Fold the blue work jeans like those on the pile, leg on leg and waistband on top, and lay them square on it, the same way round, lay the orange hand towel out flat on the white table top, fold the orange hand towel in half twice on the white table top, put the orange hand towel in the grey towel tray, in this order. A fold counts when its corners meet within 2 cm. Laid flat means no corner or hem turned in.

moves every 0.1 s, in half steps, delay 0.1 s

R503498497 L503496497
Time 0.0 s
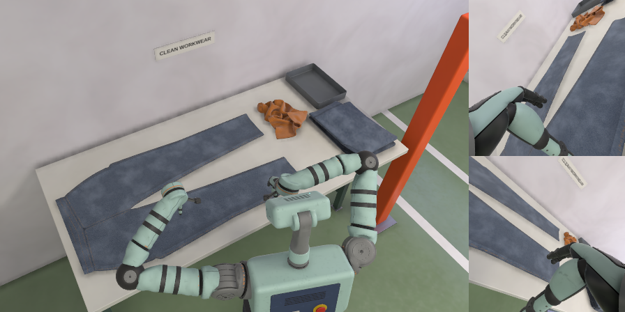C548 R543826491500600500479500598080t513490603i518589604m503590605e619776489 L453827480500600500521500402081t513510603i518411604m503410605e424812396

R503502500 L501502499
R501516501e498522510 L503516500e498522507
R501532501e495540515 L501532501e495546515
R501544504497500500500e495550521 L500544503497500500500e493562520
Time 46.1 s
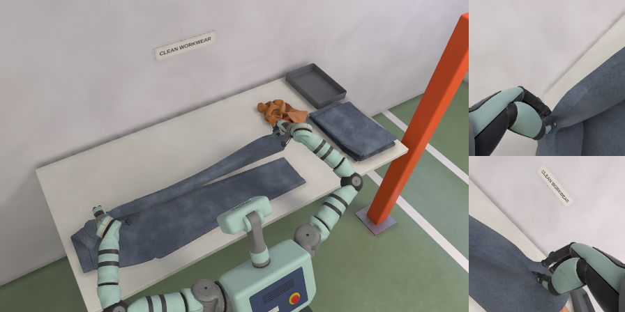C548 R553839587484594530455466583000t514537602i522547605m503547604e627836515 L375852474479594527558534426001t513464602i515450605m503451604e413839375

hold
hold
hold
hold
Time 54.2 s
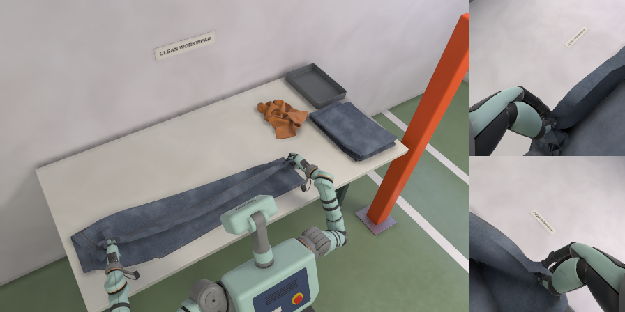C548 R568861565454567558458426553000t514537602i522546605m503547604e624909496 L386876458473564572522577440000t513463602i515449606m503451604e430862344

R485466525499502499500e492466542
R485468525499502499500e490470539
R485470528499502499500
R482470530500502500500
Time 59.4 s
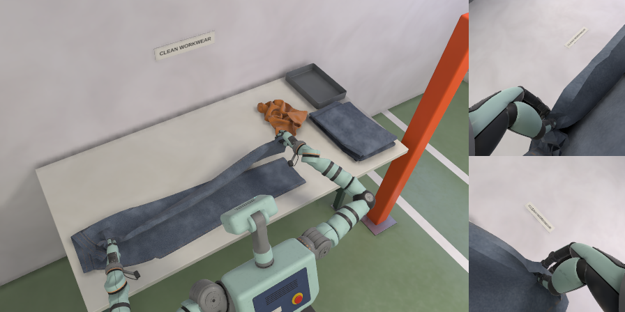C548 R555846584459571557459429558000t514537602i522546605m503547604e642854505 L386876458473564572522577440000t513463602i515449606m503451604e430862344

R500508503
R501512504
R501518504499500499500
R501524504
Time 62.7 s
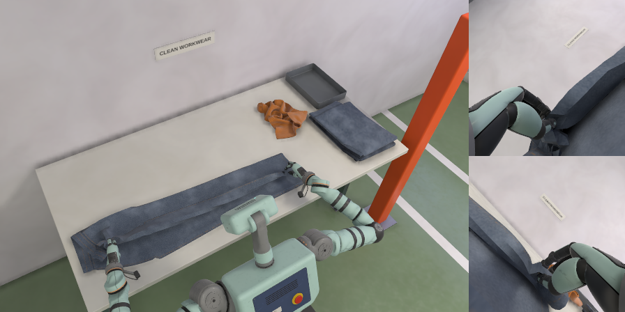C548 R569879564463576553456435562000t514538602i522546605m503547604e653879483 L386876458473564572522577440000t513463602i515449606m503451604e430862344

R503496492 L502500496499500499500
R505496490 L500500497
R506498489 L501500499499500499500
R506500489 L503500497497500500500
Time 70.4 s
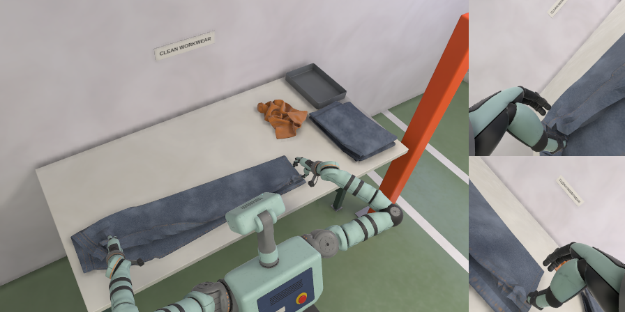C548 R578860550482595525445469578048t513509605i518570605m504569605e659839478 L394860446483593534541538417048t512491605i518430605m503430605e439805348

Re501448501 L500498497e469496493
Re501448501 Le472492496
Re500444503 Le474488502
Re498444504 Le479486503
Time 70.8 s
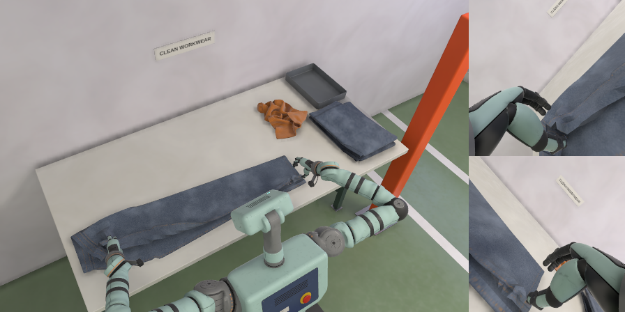C548 R578860549482595525445469578048t513509605i518570605m504569605e659828477 L394860445484593534541537417048t512491605i518430605m503430605e433803346

Re498448507 L501496499e483484505
R501496499e497450508 Le484480506
Re495448510 Le484476509
Re494452508 L500496497e487478509
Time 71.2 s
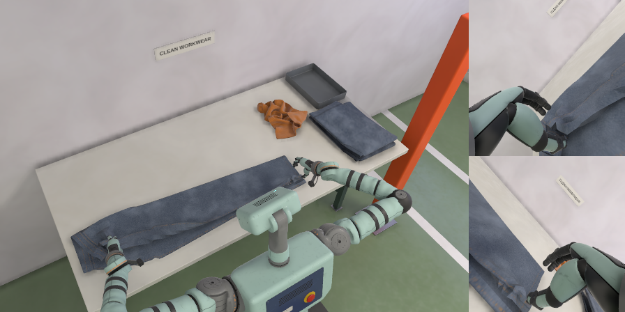C548 R578860549482595525445469577048t513509605i518570605m504569605e659816478 L394860446484593533541537417048t512491605i518430605m503430605e429799347

R502496496e494462508 Le491484508
Re495472507 Le493488507
R500494500 L501496499
L501494499501500501500
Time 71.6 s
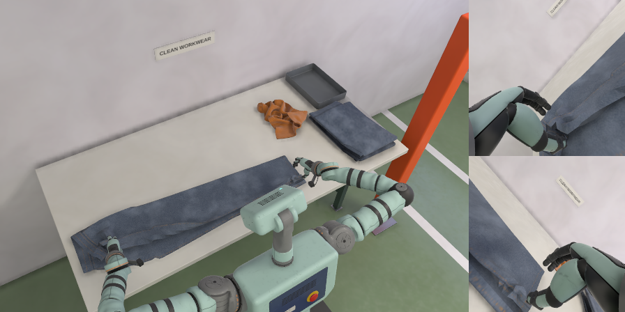C548 R578860549482595525445469577048t513509605i518570605m504569605e658808480 L394860446483593533541537417048t512491605i518430605m503430605e427794348

hold
hold
hold
L498494504499498499500t500501500i500499500m500499500
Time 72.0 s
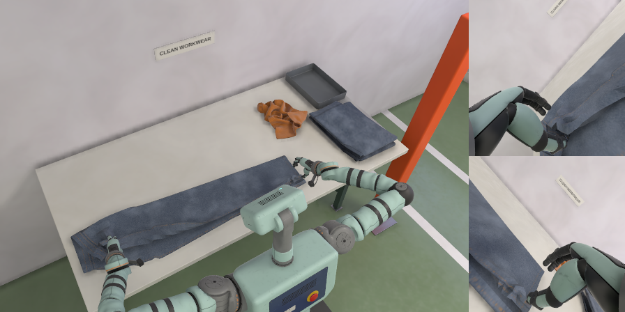C548 R578860549482595525445469578048t513509605i518570605m504569605e658807480 L394860446483593534541538417048t512491605i518430605m503430605e427794348

L497492511494496497500t500503500i500497500m500497500
L496490520492496497500
L494488527490496495500t500503500m500497500
L494488532488494492500t500503500i500497500m500497500
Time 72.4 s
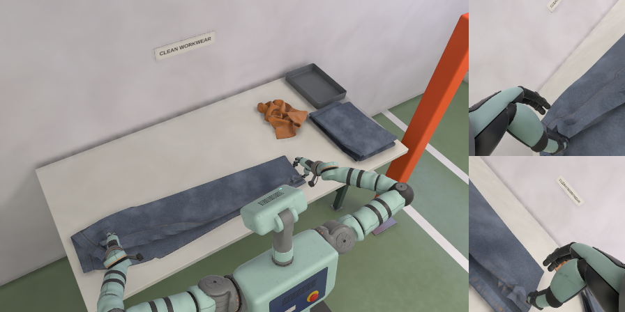C548 R578860549482595525445469578048t513509605i518570605m504569605e658807480 L393859449485595529544533417053t512493605i518428605m503428605e425795350

L494488538485492492500t500503500m500497500
L498488540485492492500t500504500i500495500m500496500
L501490537486492491500i500497500
L503494536488494492500t500505500i500495500m500495500e485500552
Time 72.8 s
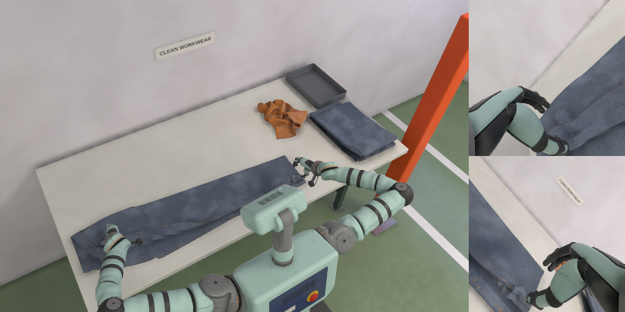C548 R578860549482595525445469578048t513509605i518570605m504569605e658807480 L392858457490598517551520416060t512497605i518424606m503424605e421797359

L505496536489496494500i500497500m500497500
L510498534490498495500t500506500i500494500m500494500
L511502533490500495500t500503500i500497500m500497500
L513502535490500495500t501506500i500494500m500494500
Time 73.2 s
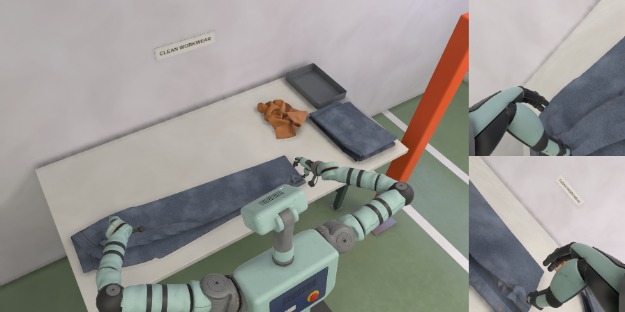C548 R578860549482595525445469578048t513509605i518570605m504569605e658807480 L393858465495600508554510416072t512503605i518418606m503419605e418797370

L514506533493500495500t501503500i500497500m500496500
L516506529494500497500t500505499i500495499m500494500
L514506525494500497500i500498500m500497500
L510504517496500498500t500504499i500498499m500496500
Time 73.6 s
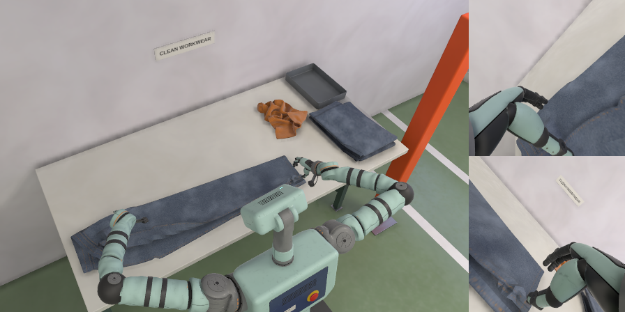C548 R578860549482595525445469578048t513509605i518570605m504569605e658807480 L396860473498600502554503416081t513508604i518413605m503413605e417798379

L509502510497500497500
L507500505
hold
hold
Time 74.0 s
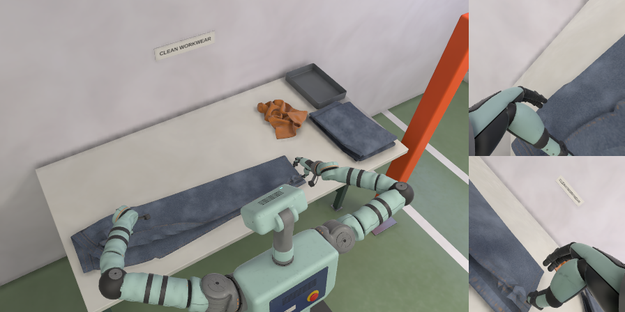C548 R578860549482595525445469578048t513509605i518570605m504569605e658807480 L398861475500600500554500416081t513511603i518411604m503410605e417799383

hold
L496500496497500500500
L490502492494502497500
L485506489489502494500
L481508488485504492500
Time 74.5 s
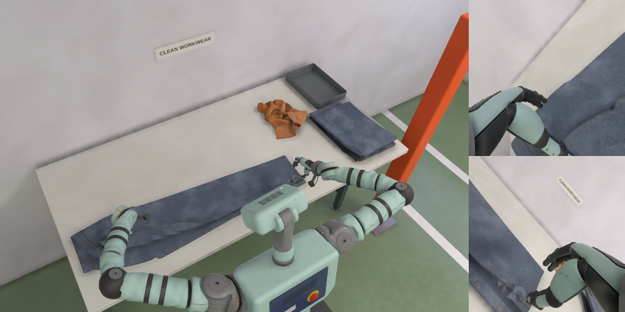C548 R578860549482595525445469578048t513509605i518570605m504569605e658807480 L397862474501600498553498415081t513511603i518411604m503410605e416799383

L481512488483506491500
L479516486481506488500
L481518485479504489500
L485520487479504489500
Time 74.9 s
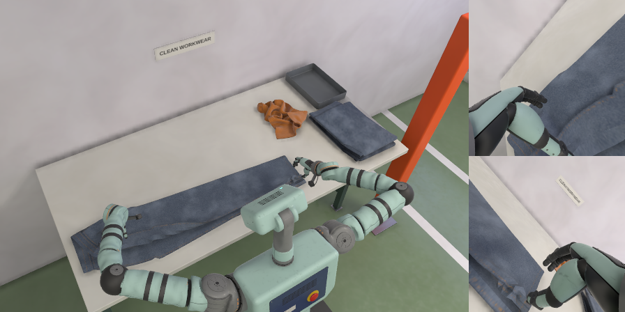C548 R578860549482595525445469578048t513509605i518570605m504569605e658807480 L393865471509598484549482415081t513511603i518411604m503410605e416801388

L491522490482506489500
L495524491486504494500
L498528489493502498500
L501532486
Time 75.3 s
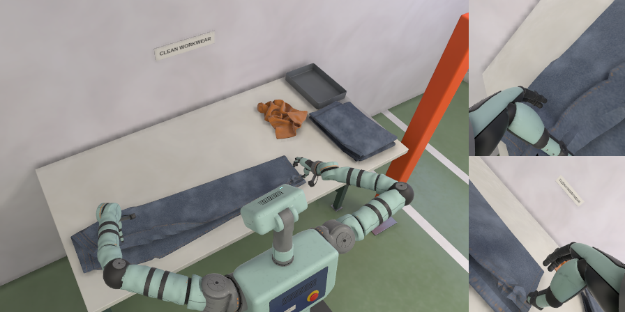C548 R578860549482595525445469578048t513509605i518570605m504569605e658807480 L390871469516594471544467417081t513511603i518411604m503410605e416804394

L502530485500500500500
L505522485
L509512481
L514502477
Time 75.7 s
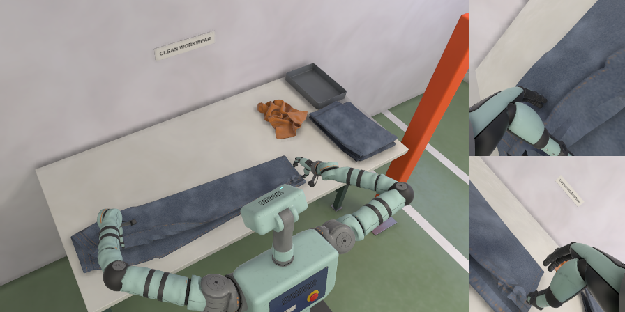C548 R578860549482595525445469578048t513509605i518570605m504569605e658807480 L391878466516594470544466417081t513511603i518411604m503410605e416807392

L517498471
L519498467e500486473
L516498467e501484475
L516496470
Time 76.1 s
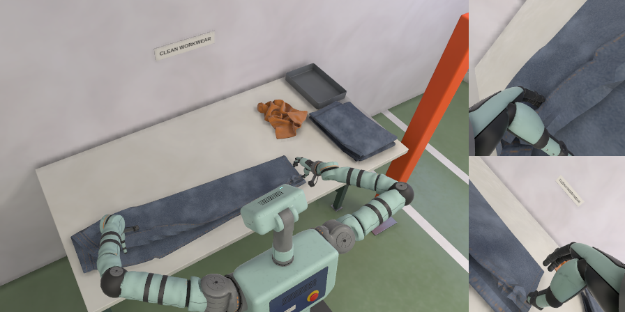C548 R578860549482595525445469578048t513509605i518570605m504569605e658807480 L394879460515594470544466417081t513511603i518411604m503410605e416805386

L517498468
L516498467
L516496470
L514494471
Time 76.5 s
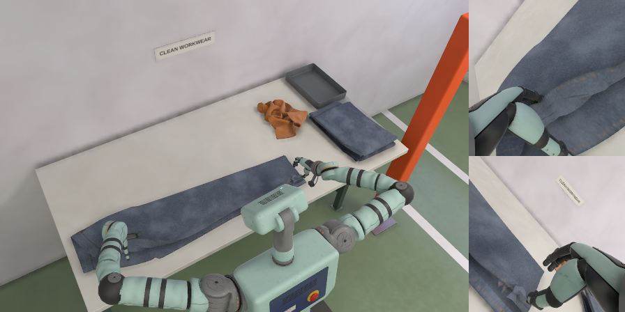C548 R578860549482595525445469578048t513509605i518570605m504569605e658806480 L398879453515594470544466417081t513511603i518411604m503410605e416802380

L513494472
L511494476
L509496483
L506496489
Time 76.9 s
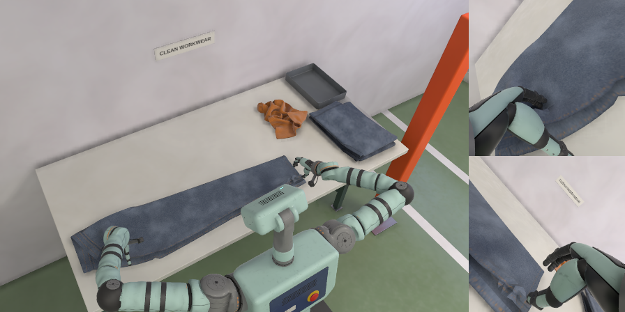C548 R578860549482595525445469578048t513509605i518570605m504569605e658806480 L400878448516594470544466417081t513511603i518411604m503410605e417801374

L503496492
hold
hold
hold
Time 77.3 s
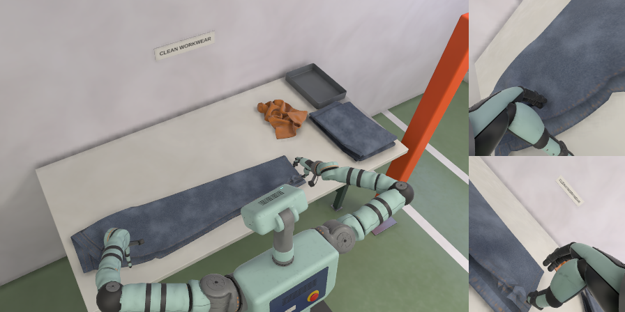C548 R578860549482595525445469578048t513509605i518570605m504569605e658806480 L401878446516594470544466417081t513511603i518411604m503410605e417800372

hold
L499488496501500501500t500499501m500501500
L495476494504500502500t500497501i500502501m500503500
L492466491508500503500t500495501i499507502m500502500
L489460488510500505500i499505501
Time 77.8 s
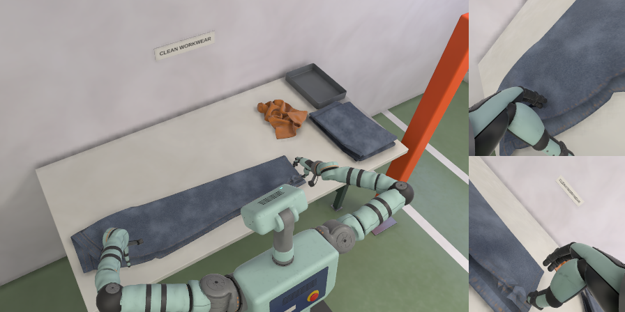C548 R578860549482595525445469578048t513509605i518570605m504569605e658806480 L400875446515595472544468416081t513509604i518412605m503412605e417799371

L481460485510500505500t500497501i500502501
L475466482510500505500t500493501i500503500m500503500
R501496499 L470474482507500505500t500497500i500502500m500502500
L464478481507500505500t500496500i500503500m500505500
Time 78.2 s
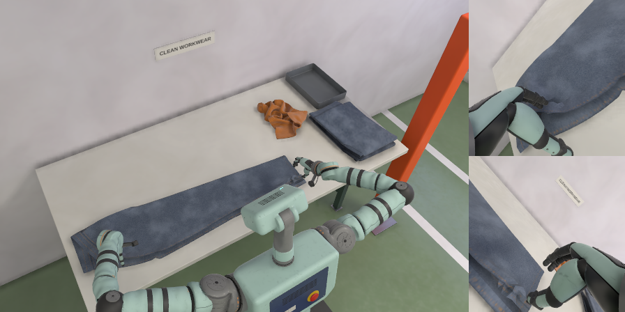C548 R578860549482595525445469578048t513509605i518570605m504569605e658806480 L395867443511597479545476414075t513503605i518418606m503413605e419797364

L460480482507500505500i500502499m500505500
L455480484508500503500t500497500i500503500m500505500
L450482483508500503500i500503500m500505500
L446486485507500505500t500497500i500505500m500505500
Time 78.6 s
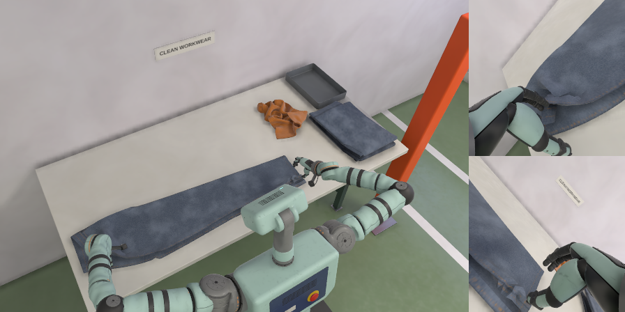C548 R578860549482595525445469578048t513509605i518570605m504569605e658806480 L385863439508598485546483413067t513500605i518421605m503419605e421796361

L438488486507500505500t500497500i500504500m500505500
L436490486507500505500i500504500m500505500
L441492486507500505500t500497500m500504500
L448494488i500502500m500504500
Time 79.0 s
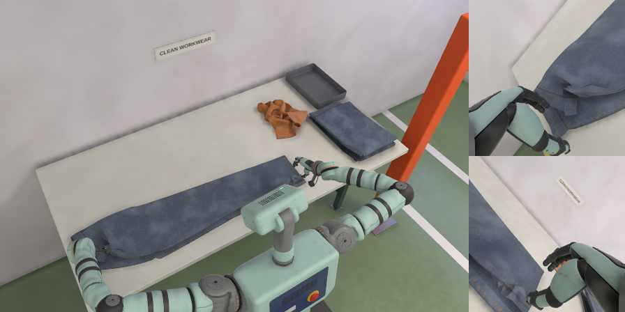C548 R578860549482595525445469578048t513509605i518570605m504569605e658806480 L372862436506599490546488412059t513497605i517426606m503425605e420797362

L459496491503500503500t499497500
L472496493503500503500t500494500i500504500m500502500
L487496495t500500499i500501500
L497496497t500497500i500502500m500502500
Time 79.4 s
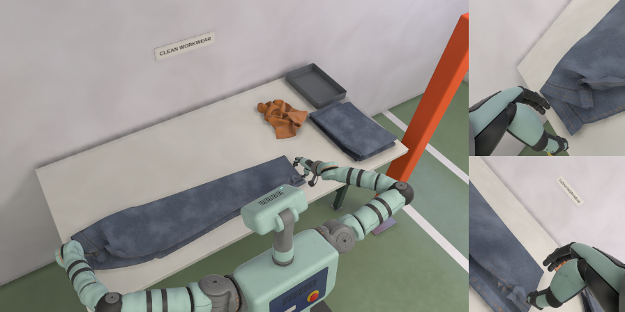C548 R578860549482595525445469578048t513509605i518570605m504569605e658806480 L363861435505600492546491412052t513492605i517429606m503428605e419799364

L501496499501498501500t500501500i500499500m500499500
Lm500499500
Lm500499500
hold
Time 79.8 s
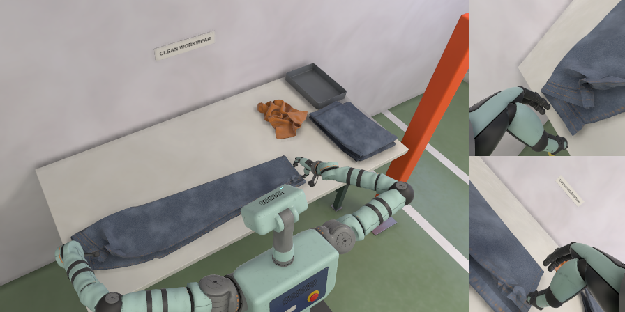C548 R578860549482595525445469578048t513509605i518570605m504569605e658806480 L363861435504600493547492412052t513493605i517429606m503428605e419799364

L501498501500496500500
L504498504501492501500t500499500i500501500m500501500
L507498510501486501500t500497500i500502500
L508498512501482501500t500499500i500501500m500502500
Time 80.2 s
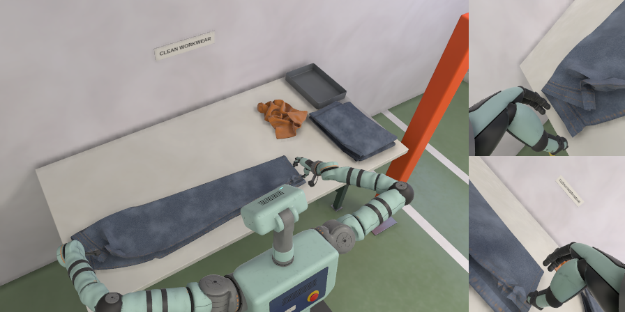C548 R578860549482595525445469578048t513509605i518570605m504569605e658806480 L363861436504600493551492414052t513493605i517429606m503428605e419799364

L509500513501478501500t500497500i500502500
L511502515503474503500t500491499i500506499m500504499
L512506516503472503500t500499500i500501500m500501500e499492511
L512506516503472503500t500493499i500505499m500504499
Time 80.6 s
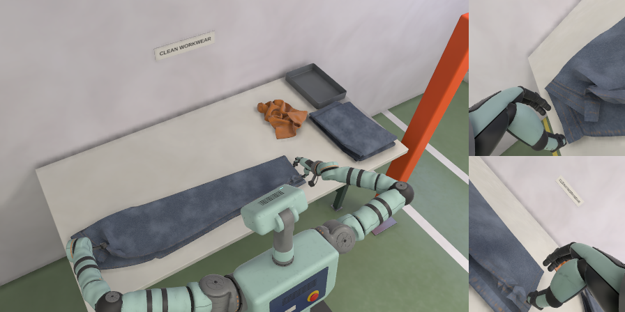C548 R578860549482595525445469578048t513509605i518570605m504569605e658806480 L365863439504600495566494425042t513487604i517433605m503431605e419798365

L512508516503472503500t500502500i501500500m500502500
L512510513501472501500t499500500i500502500
L511512512501472501500t500502500m500501500
L512512510503472503500t500499500i500502500m500502500
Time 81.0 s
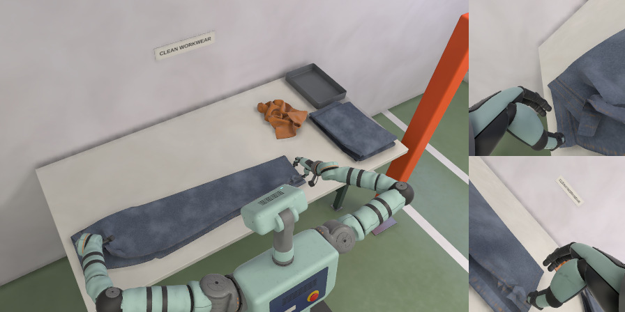C548 R578860549482595525445469578048t513509605i518570605m504569605e658806480 L367865443503600497580496441040t513487604i518434605m503433605e418798367

L514514512503472503500t500497500m500501500
L512516510503472503500t500492499i500505500m500502500
L514518509500472503500t500500501i500500501m500500501
L515518508500472503500t500495499i500504500m500502500
